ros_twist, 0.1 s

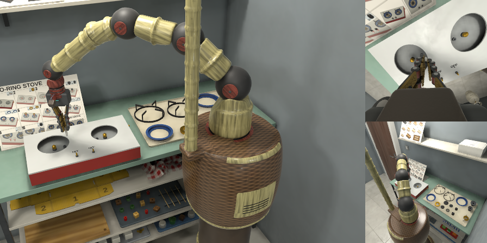R 513 569 160, -1 -1 -100, -40 -92 2, 7. Base. Camera -943 639 1079, 76 -34 -55, -40 -92 1

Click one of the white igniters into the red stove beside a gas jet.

twist: {linear: {x: -0.003, y: 0.052, z: -0.029}, angular: {x: 0.00, y: 0.00, z: 0.00}}
gripper: {position: 0.007}
cmd_vel: {linear: {x: 0.000, y: 0.000}, angular: {z: 0.00}}
